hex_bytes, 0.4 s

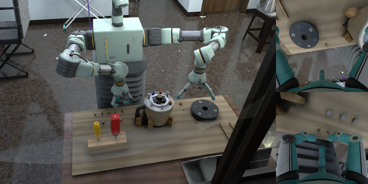R -78 955 1014, -1 100 0, -100 -1 8, 34, tips 0 -25 132, 22 13 133, -22 13 133. L 326 856 1001, -1 100 0, -86 -1 -50, 142, tips 0 107 129, 94 -54 130, -93 -54 130. Base. Camera 1046, 2 65 76, 100 -3 0

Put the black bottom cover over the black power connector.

7DC7E38B2800800800C248008008008008008008008008008B84CFAF6800800800000800800800800800800800800800800800800
